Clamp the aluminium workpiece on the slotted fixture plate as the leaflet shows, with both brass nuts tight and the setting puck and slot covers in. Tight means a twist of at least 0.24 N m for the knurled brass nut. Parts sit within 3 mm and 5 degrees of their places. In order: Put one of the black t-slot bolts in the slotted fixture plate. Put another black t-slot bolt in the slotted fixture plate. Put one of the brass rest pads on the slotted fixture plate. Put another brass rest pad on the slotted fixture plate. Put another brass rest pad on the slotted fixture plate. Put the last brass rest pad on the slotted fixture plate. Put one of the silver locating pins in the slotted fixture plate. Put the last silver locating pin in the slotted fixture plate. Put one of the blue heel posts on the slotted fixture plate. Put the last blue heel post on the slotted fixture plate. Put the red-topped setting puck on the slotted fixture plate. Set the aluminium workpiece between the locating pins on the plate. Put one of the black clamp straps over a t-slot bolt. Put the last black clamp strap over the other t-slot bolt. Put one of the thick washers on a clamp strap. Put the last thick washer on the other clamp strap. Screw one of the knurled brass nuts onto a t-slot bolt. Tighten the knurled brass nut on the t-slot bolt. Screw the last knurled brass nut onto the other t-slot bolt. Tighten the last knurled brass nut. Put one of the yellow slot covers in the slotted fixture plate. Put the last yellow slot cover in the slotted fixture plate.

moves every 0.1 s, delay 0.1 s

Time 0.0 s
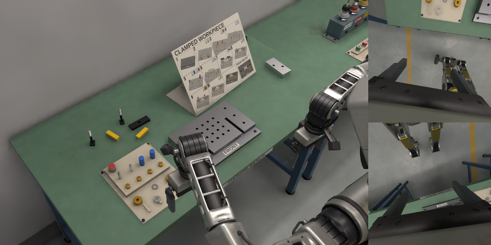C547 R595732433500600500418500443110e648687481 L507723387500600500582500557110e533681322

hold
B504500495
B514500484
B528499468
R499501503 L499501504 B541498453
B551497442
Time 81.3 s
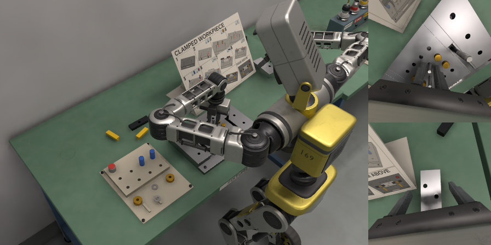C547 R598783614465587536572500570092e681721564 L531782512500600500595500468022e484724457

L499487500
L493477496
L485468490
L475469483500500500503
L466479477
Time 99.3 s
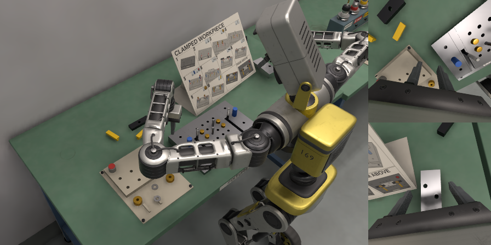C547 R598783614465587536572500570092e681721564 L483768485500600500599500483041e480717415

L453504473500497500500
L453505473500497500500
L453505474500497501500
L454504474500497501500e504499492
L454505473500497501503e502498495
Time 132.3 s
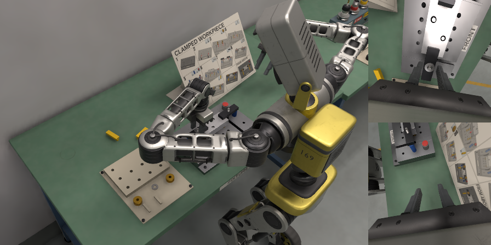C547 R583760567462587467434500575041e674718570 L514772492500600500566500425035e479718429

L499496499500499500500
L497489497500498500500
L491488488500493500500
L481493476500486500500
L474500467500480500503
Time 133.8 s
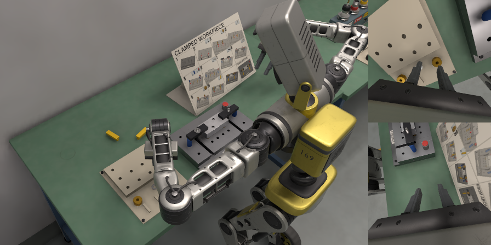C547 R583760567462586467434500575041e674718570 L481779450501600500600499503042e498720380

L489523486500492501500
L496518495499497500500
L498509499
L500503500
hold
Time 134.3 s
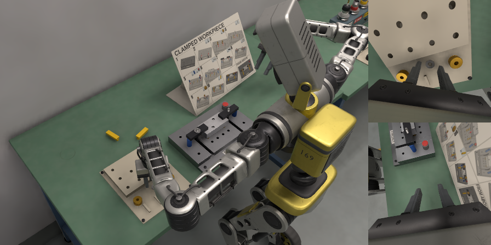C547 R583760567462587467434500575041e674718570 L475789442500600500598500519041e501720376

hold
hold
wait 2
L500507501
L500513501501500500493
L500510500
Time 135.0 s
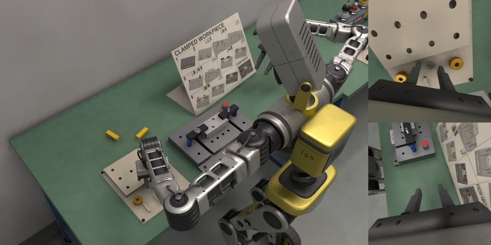C547 R583760567462587467434500575041e674718570 L475791442500600500598500519041e501720377

hold
L500501500
L500500500500500500466
hold
hold
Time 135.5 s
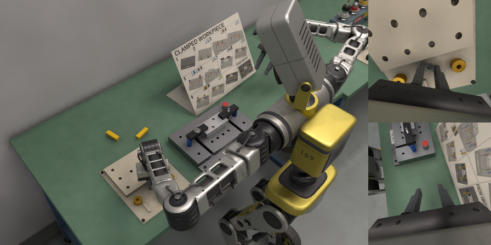C547 R583760567462587467434500575041e674718570 L475793442500600500598500519024e501720377

hold
L500499500
L501491501
L503482503500501500500
L510473510500504500500
L518468519499508500500
L525472528499511500500
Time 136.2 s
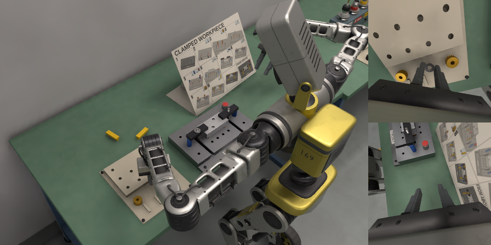C547 R583760567462587467434500575041e674718570 L477786444500600501599500517024e501719377

L530479533500512500500
Re500501500 L533484535500513500500e478498528
L533487536500514499500e475497535
L533488537500514499500e475497540
L534488537500514499500e479496546
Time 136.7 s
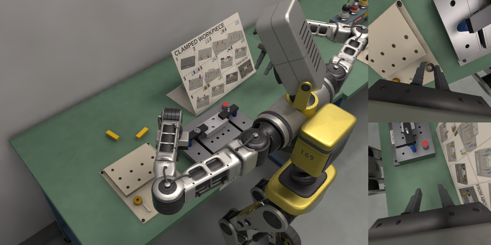C547 R583760567462587467434500575041e674718570 L493774462500600500600500493024e490719390

L534487536500514500500e480494549
Re500501500 L534488536501515500500e484493552
L533488537501515500500
L533488537500514499500
L534488537500513499500
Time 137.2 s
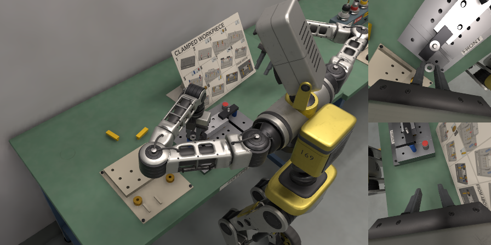C547 R583760567462587467434500575041e674718570 L512767482499600500594501466024e480716418

L534487536501514500500
L533487536501514500500
Re500495500 L533488537500514500500e513489552
L533489537500514499500e517489551
L533491536501514499500e520492547
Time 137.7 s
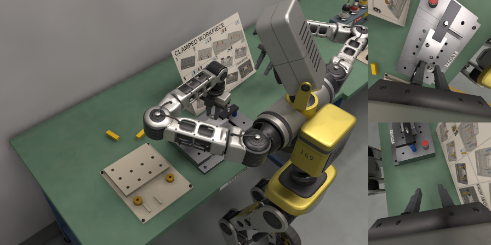C547 R583760567463587467434500575041e674718570 L531760503500600500582500442024e482711450

L532501535501514500500
L529512531501512500500
L518521520501508500500
L507523508
L501516501
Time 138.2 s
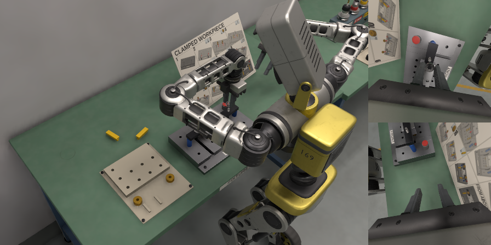C547 R583760567462587467434500575041e674717570 L546763520500600500566500425024e493712472

L500506500
R500500500 L500502500
hold
hold
hold
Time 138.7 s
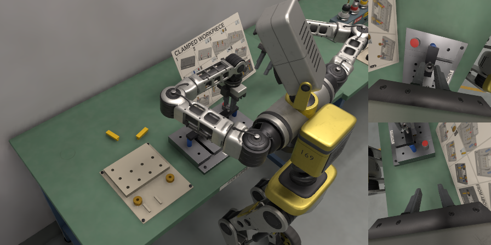C547 R583760567462587467434500575041e674717570 L547767520500600501566500425024e493714472

hold
L500501500
L500503500
L500505500
L500505500
L501505500
L501505500
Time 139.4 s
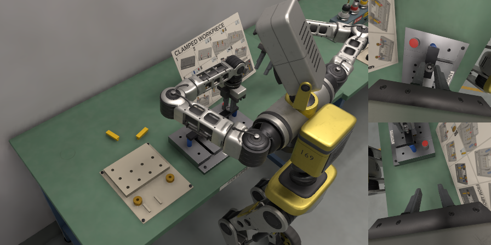C547 R583760567462587467434500575041e674717570 L547769520500600500566500425024e493715472

L500506500
L500506500
L500504500
hold
hold
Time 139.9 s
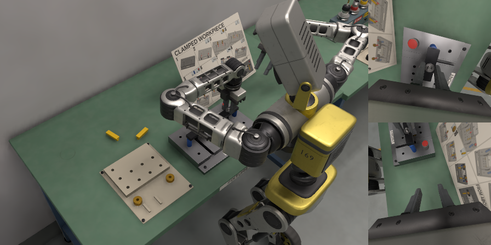C547 R583760567462587467434500575041e674717570 L547772520500600501566500425024e493717472

hold
L500500500499500500513
hold
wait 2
L499495499
L498487498
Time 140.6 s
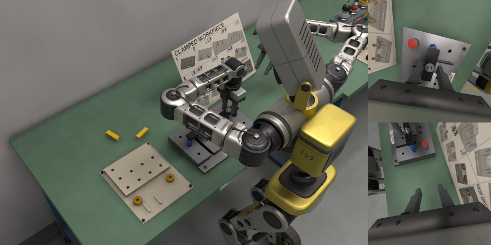C547 R583760567462587467434500575041e674717570 L547772520500600500566500425037e493717473

L491480491501496500500
L480478479500489500500
L471484469500485500503e479489461
L467495464500483500500
L465503461499481500500
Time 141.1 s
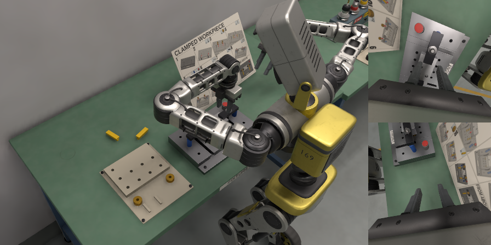C547 R583760567462586467434500575041e674717570 L539763512500600501576500435039e487712462

L464506461499481500500
L464506461500481500500
L464506461500481500500
L465506461499482500500
L465507462499482500500
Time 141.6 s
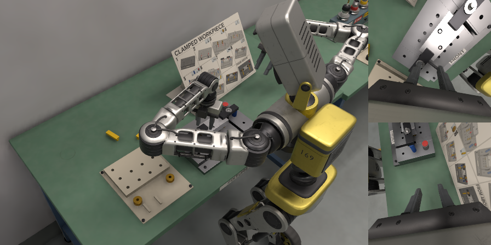C547 R583760567462586467434500575041e674717570 L519765490500600501594500466040e479715430

L464507462499481500503
L464506461499481500500
L465506461500482501500
L465506462500482501500
L464506462499481500500
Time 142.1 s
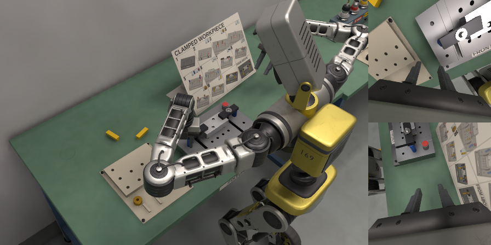C547 R583760567462586467434500575041e674717570 L500769469500600501600500501043e486718397

L464506462499481500500
L464506462500482500503
L464506462500482500500
L465506462499481501500
L465506462499481501500
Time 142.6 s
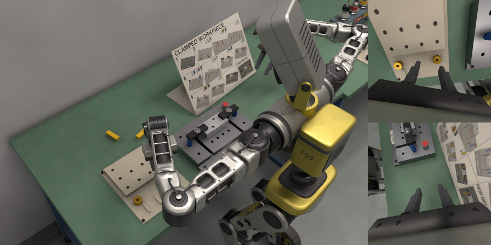C547 R583760567462586467434500575041e674717570 L480772447501600501593499536046e500719378

Re500499500 L465511463500482500500e515503487
L467518465500483500500
L475523473500487501500
L487526485500493501500
L496521495
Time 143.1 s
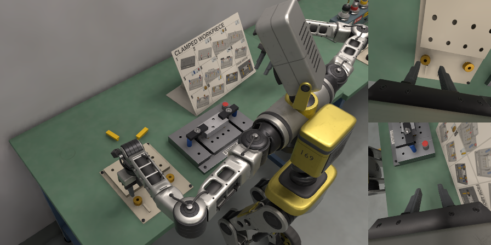C547 R583760567462587467434500575041e674717570 L462780428501600501577499564046e507719371

L499511499
hold
L500501501
hold
hold
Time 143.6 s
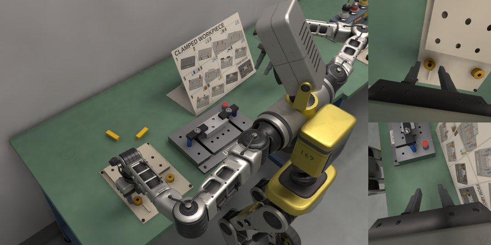C547 R583760567462587467434500575041e674717570 L461786427500600501576500565046e507719371

hold
hold
L501504499
L501509499
L501513499
L501514499500499500494
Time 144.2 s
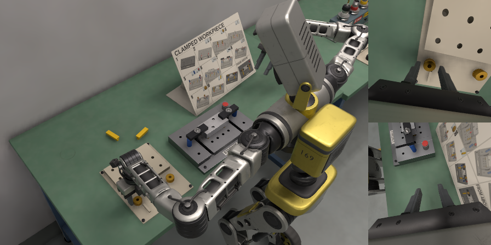C547 R583760567462587467434500575041e674717570 L461789426500600500576500565046e507719372

L500509500
L500504500
hold
hold
L500500500500500500460
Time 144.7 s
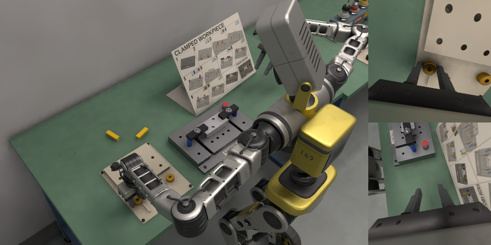C547 R583760567462587467434500575041e674717570 L462793426500600500575500566040e506719372

hold
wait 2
L500498501
L502491503
L506483507500498500500
L516477518500493500500
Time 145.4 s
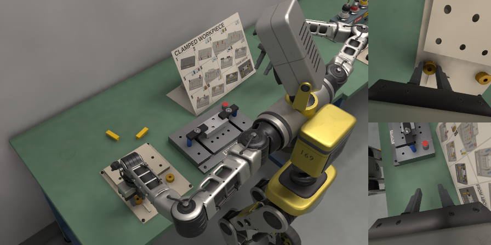C547 R583760567462587467434500575041e674717570 L462791427500600500575500566031e506719372

L525476531500489500500
L530479538499488500500
L532482539500487499500
L532483540500486499500
L532483540500486500500
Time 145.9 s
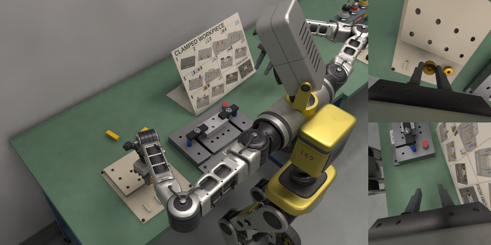C547 R583760567462587467434500575041e674717570 L475779443500600500561500579031e501719376

L533484540500486500500e475498529
Re500501500 L533484540500486499500e476494534
L532484540501486499500
L532483540501486500500
L533483540500486500500
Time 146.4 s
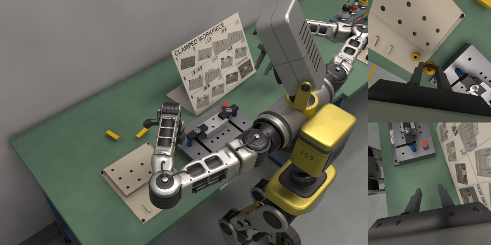C547 R583760567462587467434500575041e674717570 L493770465500600500538500592031e488718394

L532484540500486500500
L532486541500485499500e487488554
L531491539501486499500e493488553
L524502529501490500500
L514512517501494500500
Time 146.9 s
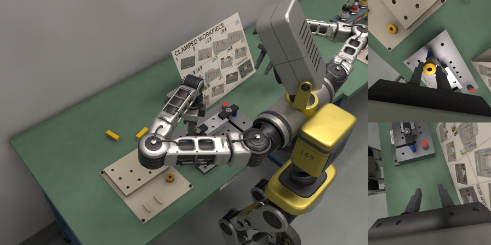C547 R583760567462587467434500575041e674717570 L512763489500600500511500599031e479712427

L506511507
L501505502500499500500
hold
hold
hold
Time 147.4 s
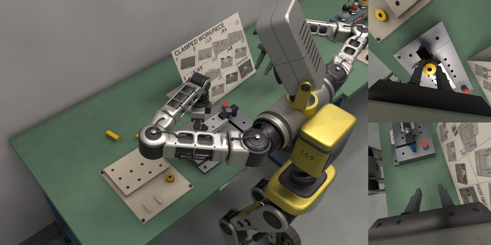C547 R583760567462587467434500575041e674717570 L514766492500600500507500600031e479714430

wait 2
L501501500
L501504499
L501505499
L500504500
L500503500
L500503500
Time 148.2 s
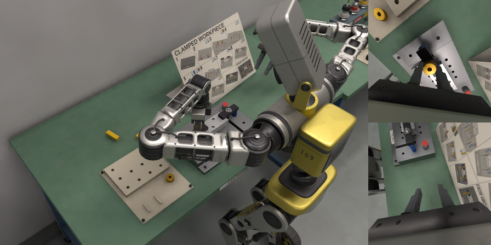C547 R583760567462587467434500575041e674717570 L515768492500600500507500600031e479715430

L500503500
hold
hold
L500501500500517500500
L500501500500535500500
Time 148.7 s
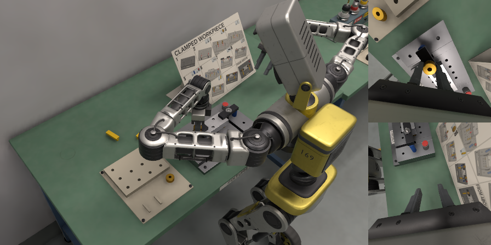C547 R583760567462587467434500575041e674717570 L515769492500600500510500599031e479715430

L500501500500546499500
L500501500500553499500e501500501
L500501500500556500500
L500501500500557500500
L500501500500557500500
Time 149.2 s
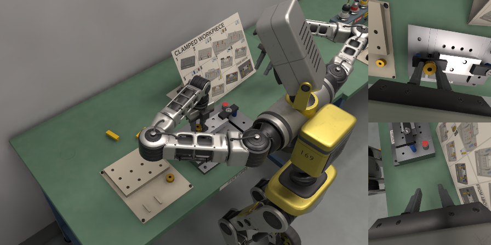C547 R583760567462587467434500575041e674717570 L515769492500600500586500550031e479716430

L500501500500556500500e500501500
L500501500500556500500
L500501500500556500500
L500501500500557500500
L500501500500557500500e501500502
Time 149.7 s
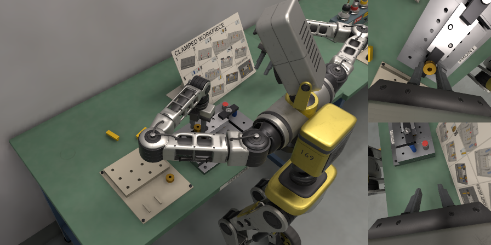C547 R583760567462587467434500575041e674717570 L515769492500600500585500448031e479717429

L500501500500556500500
L501501500500556500500
L501501500500556500500
L501501500500557500500e500499500
L500501500500557500500
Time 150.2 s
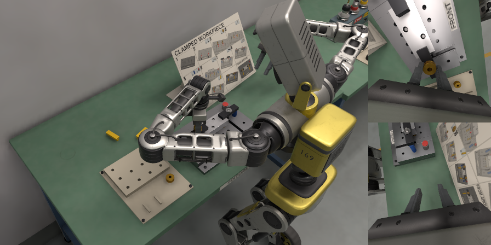C547 R583760567462587467434500575041e674717570 L515769492500600500495500400031e479718430

L500501500500556500500
L500501500500556500500
L500501500500557500500
L500501500500557500500e500499499
L500501500500555500500
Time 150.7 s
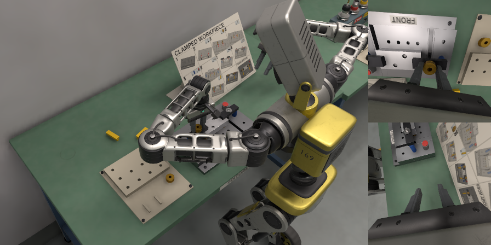C547 R583760567462587467434500575041e674717570 L515769492500600500409500458031e479719430

L500501500500549500500
L500501500500540500510
L500501500500523500508
L500501500500508500500
hold
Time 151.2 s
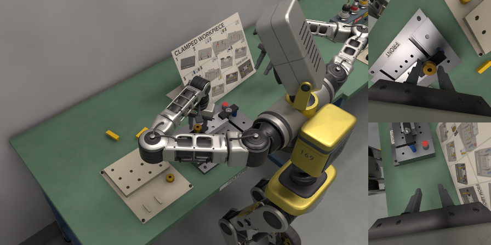C547 R583760567462587467434500575041e674717570 L515770492500600500403500525039e479719430

L500500500500497500500
L500500500500483500500
L500500500500468500500
L500500500500456500500e500496499
L500500500500449500500
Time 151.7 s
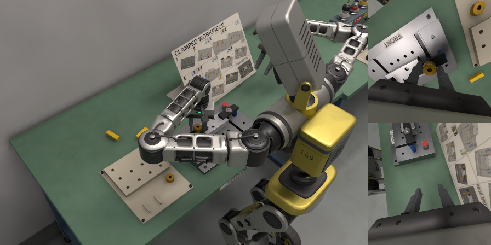C547 R583760567462587467434500575041e674717570 L515770492500600500400500492039e479719430

L500500500500446500500
L500500500500445500500
L500500500500445500500
L500500500500446500500e500498500
L500500500500446500500
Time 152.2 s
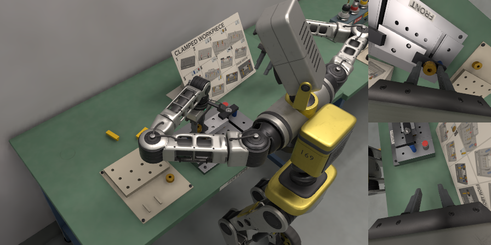C547 R583760567462587467434500575041e674717570 L515770492500600500456500410039e479719430

L500500500500445500500
L500500500500445500500e500496499
L500500500500446500500
L500499500500446500500
L500500500500446500500
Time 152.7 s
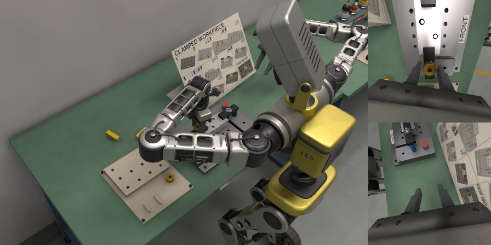C547 R583760567462587467434500575041e674718570 L515770492500600500555500416039e479717430

L500501500500445500500
L500500500500445500500e500496500
L500500500500446499500
L500500500500446500500
L500500500500445500500
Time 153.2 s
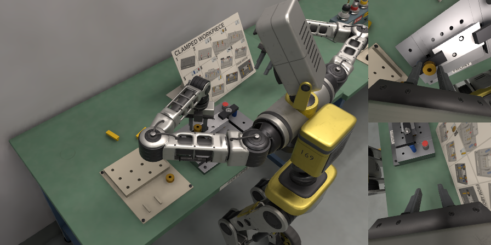C547 R583760567462587467434500575041e674717570 L515770492500600500600500505039e479716430

L500499500500445500500
L500500500500446500500e500498500
L500500500500446500500
L500500500500445500500
L500500500500445500500e500496499
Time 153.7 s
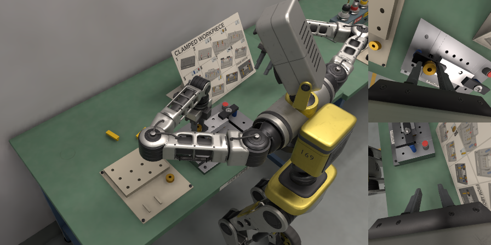C547 R583760567462587467434500575041e674717570 L515770492500600500546500589039e479716430

L500500500500446500500
L500500500500447500500
L500500500500452500500
L500500500500461500500
L500500500500478500500
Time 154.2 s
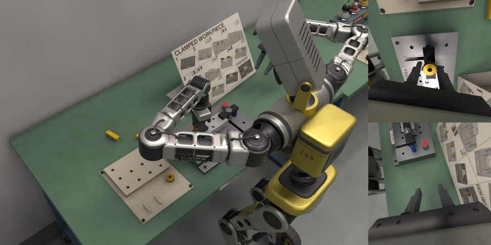C547 R583760567462587467434500575041e674717570 L515770492500600500453500588039e479715430

L500500500500493500500
hold
hold
L500500500500500500486
hold
hold
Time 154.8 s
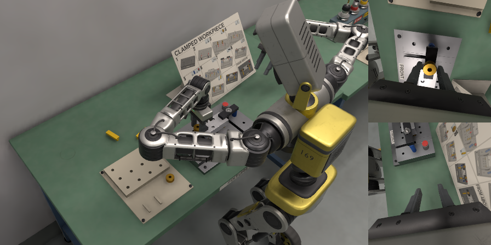C547 R583760567462587467434500575041e674717570 L515770492500600500442500582038e479715430

hold
L500500500500509500500
L500500500500524500500
L500500500500538500500e500498500
L500500500500548500500
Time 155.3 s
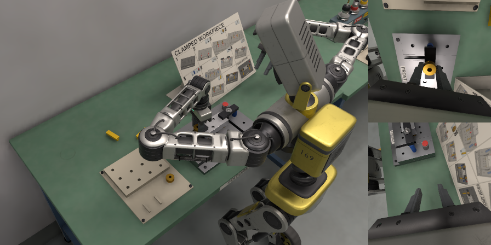C547 R583760567462587467434500575041e674717570 L515770492500600500457500590031e479716430

L500500500500553500500
L500500500500555500500
L500500500500555500500e500501500
L500500500500554500500
L500500500500554500500
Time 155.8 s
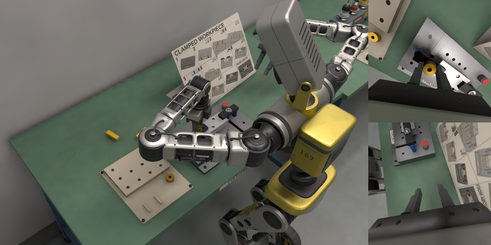C547 R583760567462587467434500575041e674717570 L515770492500600500552500586031e479716430

L500500500500555499500e500501499
L500500500500555499500
L501500500500554500500
L501500500500554500500e500499500
L500500500500555500500
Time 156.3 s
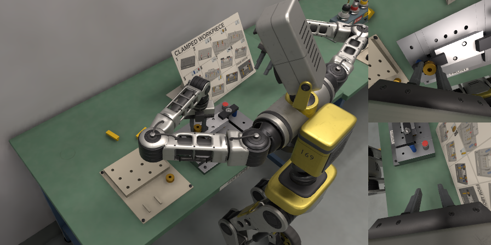C547 R583760567462587467434500575041e674717570 L515770492500600500600500499031e479717430

L500500500500555499500
L500500500500555500500
L501500500500554500500
L501500500500554500500e500498500
L500500500500555500500
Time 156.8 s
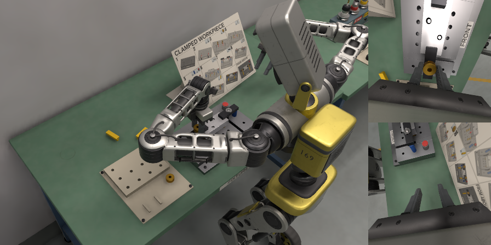C547 R583760567462587467434500575041e674717570 L515770492500600500550500413031e479718430

L500500500500555500500
L500500500500554500500
L500500500500554500500
L500500500500555500500e500500500
L500500500500555500500
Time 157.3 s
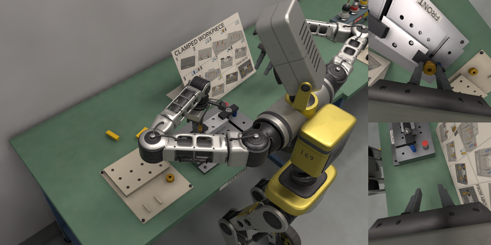C547 R583760567462587467434500575041e674717570 L515770492500600500450500413031e479718430

L500500500500555500500
L500500500500554500500
L500500500500551500500e501498500
L500500500500544500500
L500500500500531500510
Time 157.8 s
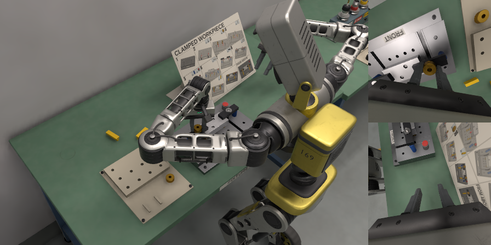C547 R583760567462587467434500575041e674717570 L515770492500600500400500497031e479719430

L500500500500514500508
hold
L500500500500500500500
L500500500500491500500
L500500500500476500500
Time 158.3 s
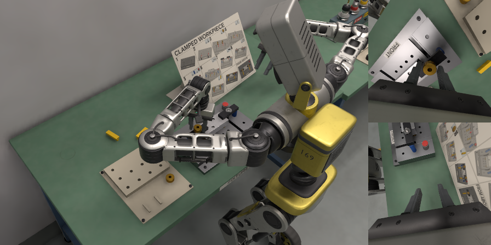C547 R583760567462587467434500575041e674717570 L515770492500600500403500525039e479719430

L500500500500462500500
L500500500500452500500
L500500500500447500500e500498498
L500500500500445500500
L500500500500445500500
